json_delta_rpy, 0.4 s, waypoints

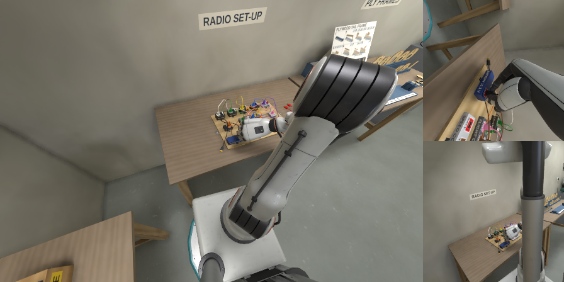R 474 -168 64, 66 6 -75, -10 100 0, 0, tips 21 52 176, 23 83 178, 9 62 95, -14 58 84, -30 58 76. Base. Camera 12 137 715, 57 -14 -81, -25 -97 0

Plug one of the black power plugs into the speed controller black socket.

{"arm": {"position": {"x": -0.2, "y": 0.0, "z": 3.6}, "rotation": {"roll": 0.1, "pitch": -0.5, "yaw": -0.1}, "thumb": {"thumb_x": 4.7, "thumb_y": 36.0, "thumb_z": -16.1}, "index": {"index_x": 6.3, "index_y": -36.1, "index_z": -16.6}, "middle": {"middle_x": 0.1, "middle_y": 0.9, "middle_z": -5.0}, "ring": {"ring_x": -0.2, "ring_y": 2.3, "ring_z": -3.9}, "little": {"little_x": 0.0, "little_y": 1.0, "little_z": -3.0}}, "base": {"forward": -0.3, "left": -0.4, "turn_left": 0.0}}
